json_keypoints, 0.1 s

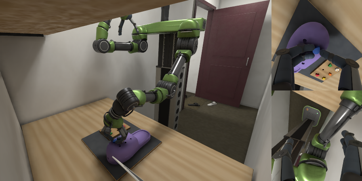R 257 -184 1458, -15 3 -99, 40 -91 -9, 126, tips 0 -75 146, 12 74 147, -12 74 147. L 739 184 931, 0 0 -100, 49 -87 0, 11, tips 0 16 129, 12 -14 131, -12 -12 131. Base. Camera 1041 591 1364, -70 -63 -34, -67 75 -1
{"right": {"points": [274.8, -188.3, 1576.2, 227.2, -117.8, 1464.5, 285.9, -250.8, 1450.9], "thumb": [0.0, -74.9, 145.6], "index": [11.5, 73.6, 146.7], "middle": [-11.5, 73.6, 146.7]}, "left": {"points": [739.2, 183.9, 1051.1, 746.5, 170.1, 931.1, 731.3, 197.4, 931.1], "thumb": [0.0, 15.6, 129.3], "index": [11.5, -13.5, 130.9], "middle": [-11.5, -12.1, 130.7]}, "base": [0.0, 0.0, 0.000]}

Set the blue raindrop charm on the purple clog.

{"right": {"points": [274.8, -188.4, 1576.2, 227.2, -117.8, 1464.5, 286.0, -250.9, 1450.9]}, "left": {"points": [739.2, 183.8, 1051.2, 747.9, 167.6, 931.2, 730.0, 199.7, 931.2], "thumb": [0.0, 17.8, 129.3], "index": [11.5, -16.6, 130.9], "middle": [-11.5, -16.1, 130.7]}}
